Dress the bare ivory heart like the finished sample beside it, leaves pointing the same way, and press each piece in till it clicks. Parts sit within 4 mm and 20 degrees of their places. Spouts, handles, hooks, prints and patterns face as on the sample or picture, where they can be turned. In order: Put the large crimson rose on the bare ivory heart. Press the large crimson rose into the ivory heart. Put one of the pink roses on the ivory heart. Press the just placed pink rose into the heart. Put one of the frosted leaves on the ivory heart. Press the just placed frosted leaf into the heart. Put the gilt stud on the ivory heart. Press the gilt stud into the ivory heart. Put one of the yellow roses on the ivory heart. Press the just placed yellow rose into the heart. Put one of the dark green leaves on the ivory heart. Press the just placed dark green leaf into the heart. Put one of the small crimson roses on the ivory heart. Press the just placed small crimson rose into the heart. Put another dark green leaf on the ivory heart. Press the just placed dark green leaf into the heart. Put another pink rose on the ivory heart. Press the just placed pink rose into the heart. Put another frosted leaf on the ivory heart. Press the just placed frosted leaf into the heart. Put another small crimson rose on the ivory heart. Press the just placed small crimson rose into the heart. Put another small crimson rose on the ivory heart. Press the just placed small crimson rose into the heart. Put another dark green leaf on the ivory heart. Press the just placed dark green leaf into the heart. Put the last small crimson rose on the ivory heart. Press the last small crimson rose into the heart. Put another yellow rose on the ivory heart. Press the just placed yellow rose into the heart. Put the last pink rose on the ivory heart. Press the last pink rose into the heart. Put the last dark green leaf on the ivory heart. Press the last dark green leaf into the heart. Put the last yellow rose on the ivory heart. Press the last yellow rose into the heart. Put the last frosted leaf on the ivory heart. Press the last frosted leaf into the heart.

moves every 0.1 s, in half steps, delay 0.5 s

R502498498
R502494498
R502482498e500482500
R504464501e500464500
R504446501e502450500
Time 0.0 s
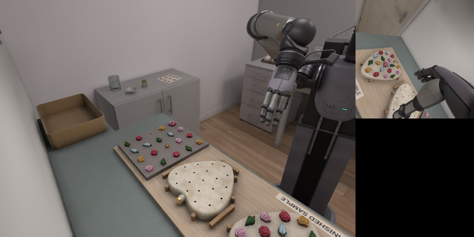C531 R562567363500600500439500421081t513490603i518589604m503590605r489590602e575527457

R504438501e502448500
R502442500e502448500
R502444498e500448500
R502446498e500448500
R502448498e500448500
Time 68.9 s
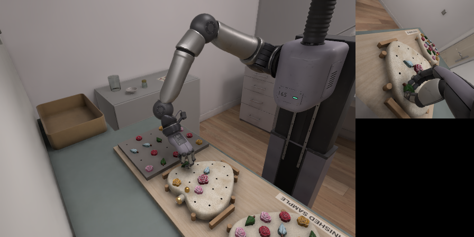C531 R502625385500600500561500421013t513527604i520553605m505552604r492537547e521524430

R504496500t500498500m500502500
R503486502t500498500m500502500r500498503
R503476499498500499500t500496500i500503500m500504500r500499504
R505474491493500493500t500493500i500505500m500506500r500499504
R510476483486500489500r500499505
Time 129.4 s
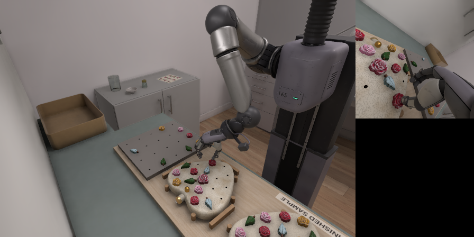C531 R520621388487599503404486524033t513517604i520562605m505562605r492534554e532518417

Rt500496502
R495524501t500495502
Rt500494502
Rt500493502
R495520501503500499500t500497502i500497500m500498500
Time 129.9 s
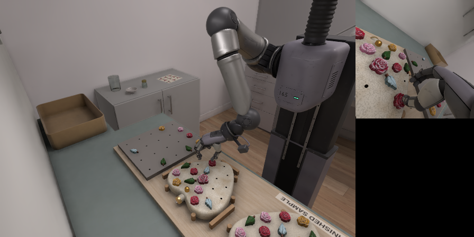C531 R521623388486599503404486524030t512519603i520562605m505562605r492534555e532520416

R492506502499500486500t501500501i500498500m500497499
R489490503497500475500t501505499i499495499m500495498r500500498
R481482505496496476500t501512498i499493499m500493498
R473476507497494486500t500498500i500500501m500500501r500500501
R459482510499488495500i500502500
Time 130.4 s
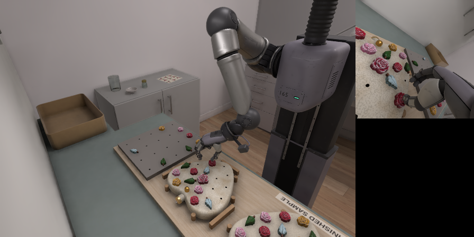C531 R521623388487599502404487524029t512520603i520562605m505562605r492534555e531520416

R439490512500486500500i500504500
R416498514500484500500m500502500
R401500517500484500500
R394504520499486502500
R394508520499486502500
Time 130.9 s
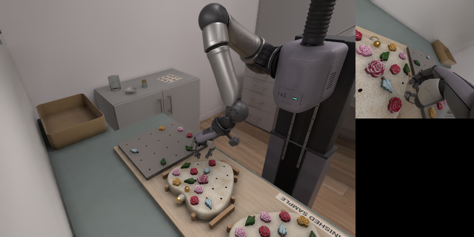C531 R517621389500600500402500522019t513525603i520557605m505557605r492534554e528517425

R403514521501484503500
R414520518502484501500
R433524513502486501500
R455524508500488500500
R476516504
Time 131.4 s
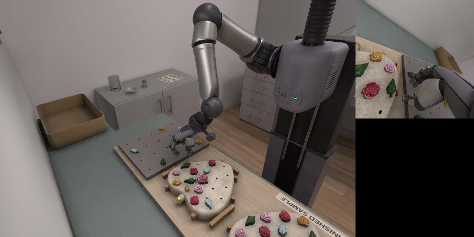C531 R497621393501600500401501511028t513519604i519560605m505560605r492534556e524517435

hold
hold
hold
hold
hold
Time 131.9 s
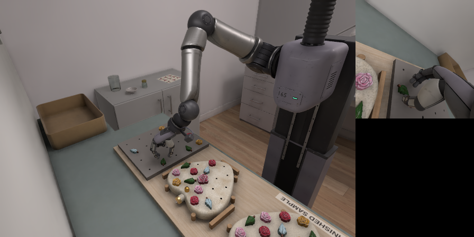C531 R481626396501600500400501500028t513519604i519560605m505560605r492534556e520522440

R504498498
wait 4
R501512498
R502526497
R502530497
R502522497t500503500i500497500m500496500
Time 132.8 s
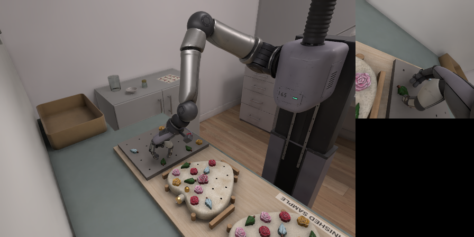C531 R481626396500600500400500499028t513519604i519560605m505560605r492534556e519523440

R503512499t500509500i500491500m500495500
R503506499t500507500
Rt500503500i500496500m500495500
Rt500498500i500501500m500495500
Rt500503499i500498499m500499499r500500499
R503498499t501509498i500496499m500499499r500500497
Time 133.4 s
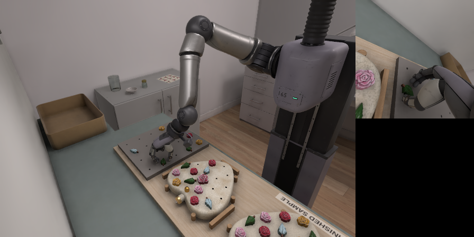C531 R481631396501600500400501500027t513519604i519559605m505559605r492534556e518526438

R503492499t501513496i499493498m500497497
R503484499500502500500m500496498
R501472498500510500500i499492498m499495498r500500498
R503462499500520500500t501510497r500500498
R505456496499532502500t501505499i499494499m500498500r500500498
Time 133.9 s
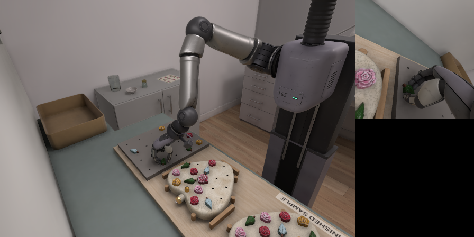C531 R481631396500600500400500499016t513524604i520553605m505552605r492534556e518527438

R510454492500540500500t501506499r500500498
R516456486502546501500r500500498
R522462483502548501500t501508498i499493498m500498499r500500498
R528472477500548500500
R532482475500548500500m500497499r500501498
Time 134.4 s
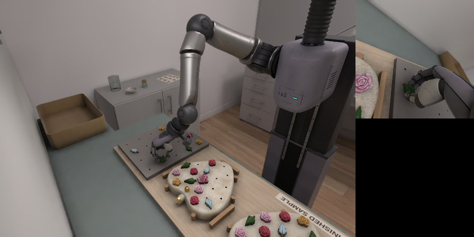C531 R481628396501600500400501505012t512527603i520553605m505551604r492534552e519524438

R533492473500548500500
R533496473500548500500
R534498471500548500500
R534498471500548500500r499501499
R533498473500548500500
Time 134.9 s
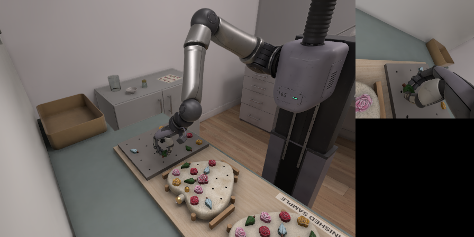C531 R484619393500600500407500537013t512526604i520552605m505551604r492534549e522520434

R533498473500546500500
R533500473500546500500
R534500474501548498500
R533498473500548500500
R533498473500548500500
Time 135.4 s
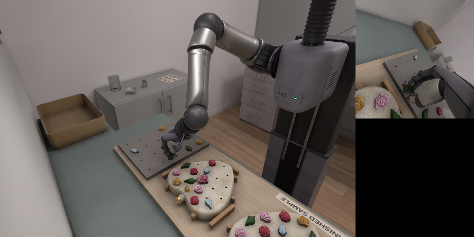C531 R491618387500600500427500568013t512526604i520552605m506551604r492535547e524523425

R533498473500548500500
R536498472500548500500
R534498471500548500500
R533498473500548500500
R533500473500548500500
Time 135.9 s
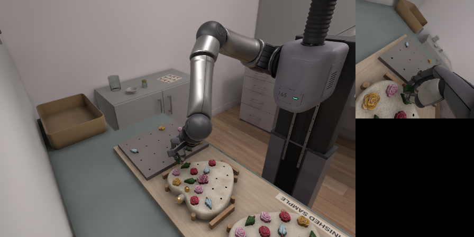C531 R497618381500600500456500590013t512526604i520552605m506551604r491536547e525529417

R533500473500546500500
R533500473500546500500
R534498474500548500500
R534498474500548500500
R534498474500548500500
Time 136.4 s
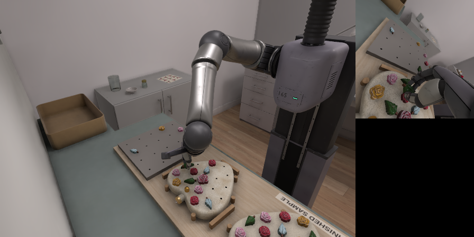C531 R504618375500600500491500600013t512526604i520552605m506551604r491536547e527535411

R532498475500548500500
R533498473500548500500
R533500473500548500500
R533498473500548500500e496520500
R531500477500548500500e488522509
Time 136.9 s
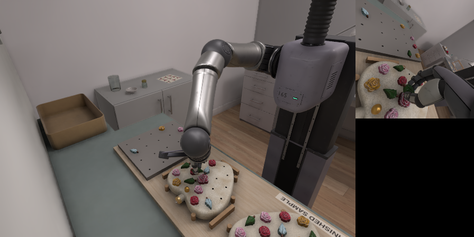C531 R511618369500600500527500596013t512526604i520552605m506551604r491536547e528540407

R527498479500546500500e486520512
R521504485500540500500e483522516
R513508489498534499500t502508498i499493498m500498500e483520516
R509510494498522499500e488516512
hold
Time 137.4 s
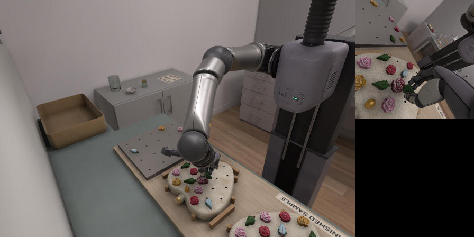C531 R518618363500600500559500580013t512526604i520552605m506551604r491536547e529544405

hold
hold
R503508502
R502518504
R502522504
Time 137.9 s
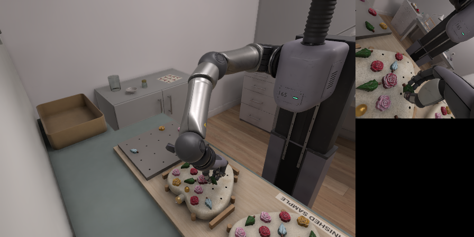C531 R522619360500600500580500560013t513526604i520552605m506551605r491536547e526549408

R502518501
R502516501
R502514501
hold
R503504499
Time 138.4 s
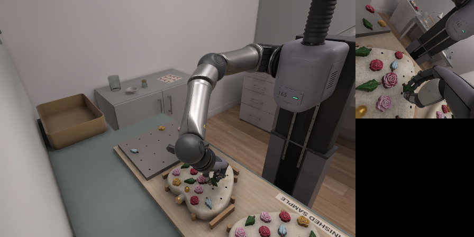C531 R522621360500600500581500559013t513526604i520552605m506551605r491536547e525550408

hold
hold
hold
R502502501t501506498i499494498
R502506501t500502500i500498500m500499500
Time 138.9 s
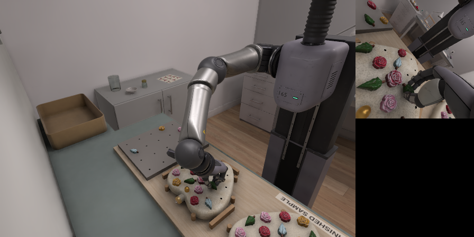C531 R522625360501600500581500559013t513526604i520552605m506551605r491536547e525552408

R502508501t500499500i500501500m500501500
Rt500498500i500502500m500503500
Rt500497500i500504500m500504500
R502496501
R504486500i500503500m500503500r500499501
R504474500t500497500i500504500m500504500r500499504
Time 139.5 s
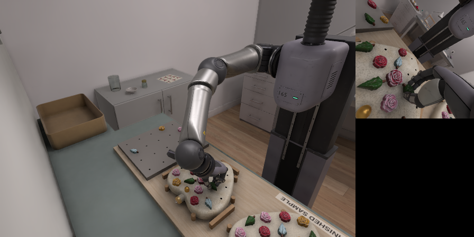C531 R522626360500600500581500559013t513526604i520552606m506551605r491536547e526553408

R510472503507500493500t500494500i500506500m500507500r501498505
R516476508511500486500r501498506
R524486510513500482500r500499505
R526494511512500484500
R522504511509500489500
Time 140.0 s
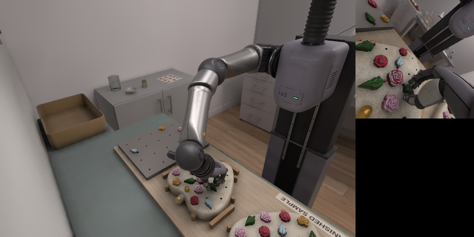C531 R522626360500600500581500559021t513522604i520556606m506555605r491536547e526553408

R513510506r500500501
R505514503
R502518501
R502522501
R502526501
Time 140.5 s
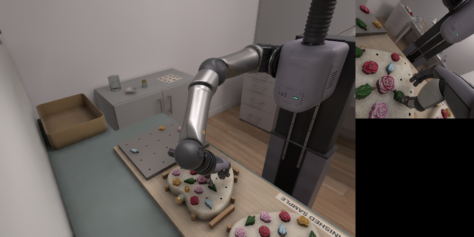C531 R525622362509599507580489559033t512517604i520562606m506562605r491534554e526553407

R503526502
Rt500498501
Rt500497502
hold
Rt500496502
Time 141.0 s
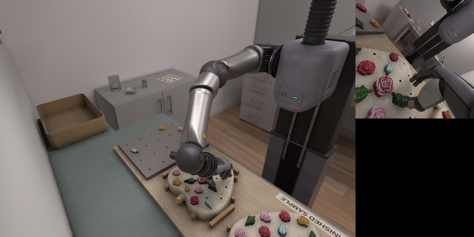C531 R527623363511599508580486558032t512518604i520562606m506562605r491534555e527555406

R504522505502500497500t500495502
R504506505495500509500
R505488508487498518500t500495502e473454540
R501480517487492518500t500495501e472450546
R497474528490486508500e475462541
R492482551496478502500t500501499e476470544
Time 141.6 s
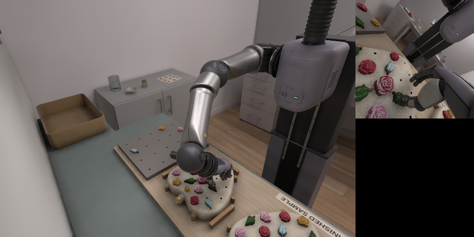C531 R527624362510599507580488559031t513519604i520562606m506562605r491534555e527555406

R484490572500472500500t500502499
R478496594500468500500
R472498607500466500500
R471500616500466500500t500501500
R471500621500466500500
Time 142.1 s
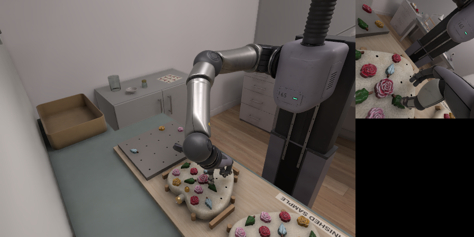C531 R526621365500600500578500562036t513514605i520562606m506562605r491534555e522547413

R472498619502466501500e485466582
R472498619502466501500e492464582
R470498618503466499500
R470500618501466498500
R470504618501466498500
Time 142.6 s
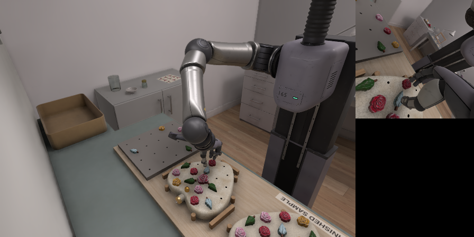C531 R521620385500600499562501579034t513516604i520562606m506562605r491534555e516541428

R473508617502466501500
R475514606502466501500
R479520592502466501500
R485524571500470500500
R489524549500476500500
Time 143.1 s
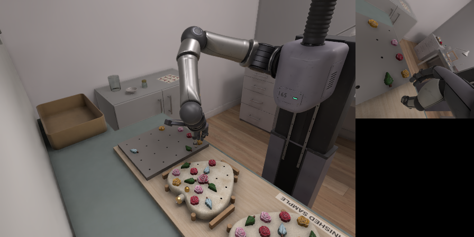C531 R514620411500600500540500592033t513517605i520562606m506562605r491534555e513534447

R495516527
R498506511502494501500
hold
hold
hold
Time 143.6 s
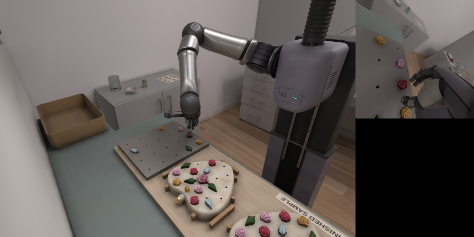C531 R508624433500600500515500599033t513517605i520562606m506562605r491534555e515533465

hold
R502514501
R500526500
R501530498
R501522498t500504500i500494500m500496500
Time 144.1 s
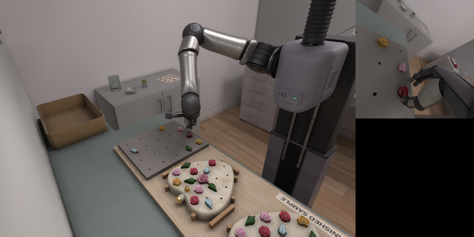C531 R507626437500600500509500600033t513517605i520562606m506562605r491534555e515534468

R501514498t500505500i500493500m500495500
Rt500505500i500493499
R503502499t500504500i500495499m500495500
Rt500504500m500495500
Rt500502500i499499500m500499500
Rt500507498i499498499m499498498r500500499
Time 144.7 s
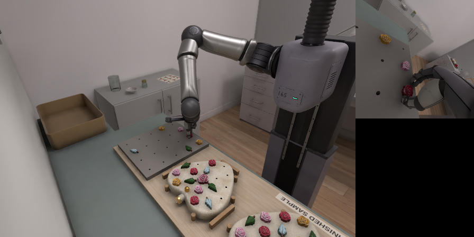C531 R507630437500600500509500600032t513517605i520561606m506561605r491534555e514536465

Rt500512497i499495499m499496498r500500497
Rt501514496i499494499m500494498
Rt501514496i499493498m500494498
Rm500493498r500500498
Rr500500498
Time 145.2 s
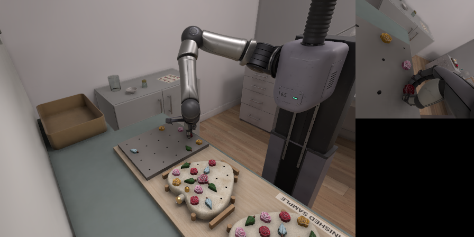C531 R507631437500600500509500600021t513521605i520554605m506556606r491534555e514536465

Rr500500498
R503492499r500500498
R503484499500498500500
R503472499500490500500t500513496r500501498
R503464499500480500500
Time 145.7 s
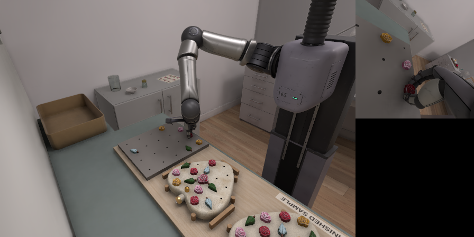C531 R507631437500600500509500600019t513523604i520553605m505556605r491534552e514536465

R504456493500468500500
R504454486500458500500
R507458474500454500500r500501499
R508464463502452501500
R512472453502452501500
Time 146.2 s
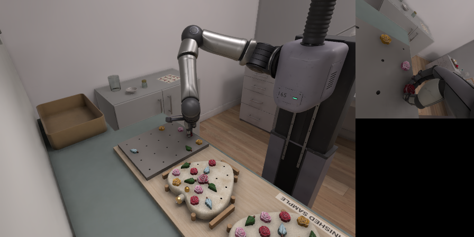C531 R507629437500600500507500600019t513523604i520553605m505556605r491534549e514535466

R514482446500452500500
R515490444500452500500
R515496441500452500500
R515498441500452500500e496494460
R515498441500452500500
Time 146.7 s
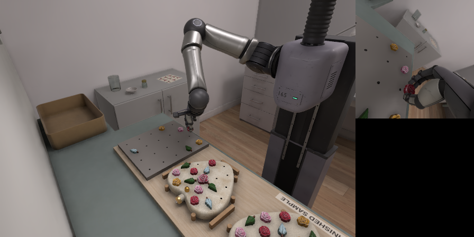C531 R508620433500600500478500598019t513523604i520553605m505556605r491535548e517529467

R515498441500452500500
R515498441500452500500
R516500439498452499500
R517500442498452499500
R517498442500452500500
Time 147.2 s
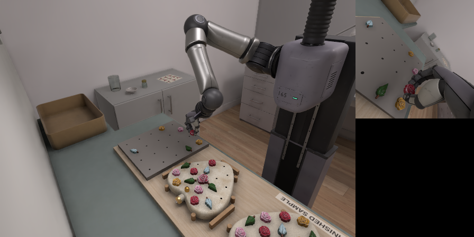C531 R511618421500600500444500583019t513523604i520553605m505556605r491535547e517526457

R515498441500452500500
R515498441500452500500
R515498441499452502500
R515498441499452502500
R515500441500452500500
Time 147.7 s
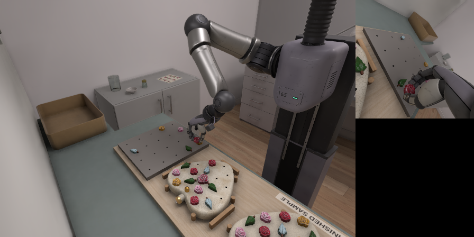C531 R514618408500600500418500558019t513523604i520553605m505556605r491535547e517525448

R515500441498452499500
R515498441498452499500
R515498441500452500500
R515498441500452500500e503504483
R515500441500452500500
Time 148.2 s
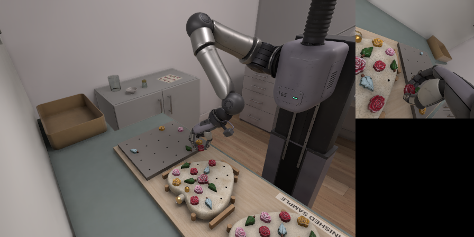C531 R516618396500600500403500525019t513523604i520553605m505556605r491535547e519524441

R517498442500452500500
R515498441499452502500
R515498441497452501500
R515498441498452499500
R514498443500452500500
